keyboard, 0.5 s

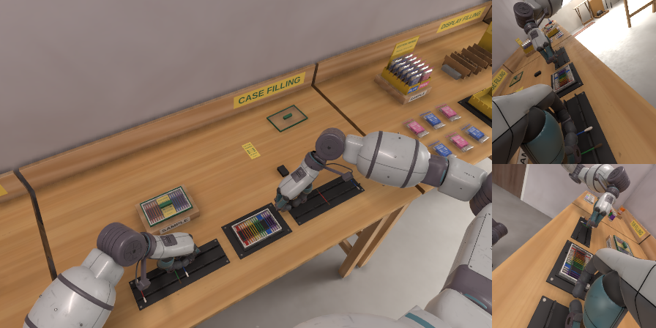R 178 988 608, 1 100 -3, -90 0 -43, 0, tips 24 45 133, 27 72 135, 9 54 93. L -151 993 411, 0 100 -1, -82 0 -57, 0, tips 24 -50 132, 28 -66 135, 9 -55 82. Base. Camera 1025, 3 79 62, 100 -3 0

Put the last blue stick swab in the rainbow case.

R> d90 r1 w48 L> d96 r1 w59 thumb 1 -1 0 middle 0 0 -2
